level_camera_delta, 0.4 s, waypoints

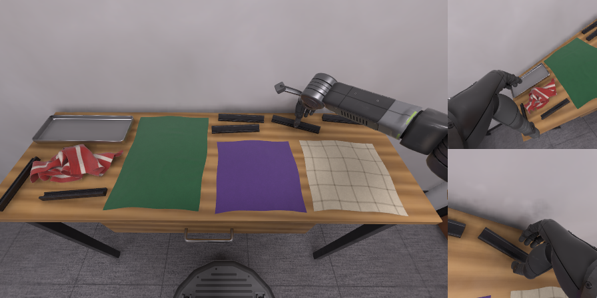R 273 516 542, 0 100 0, 36 0 93, 44, tips 15 17 124, 21 76 125, 4 76 125, -12 77 122, -27 79 109. L -427 196 216, 0 100 0, 0 0 -100, 96, tips 15 12 123, 21 -106 124, 4 -106 125, -13 -107 122, -28 -104 102. Base. Head 0 50. Camera 1377, 0 79 61, 100 0 0

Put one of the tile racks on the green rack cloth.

R500527500500500500499t500500500i500500500m500500500r500500500l500500500 L500500500 B500500500
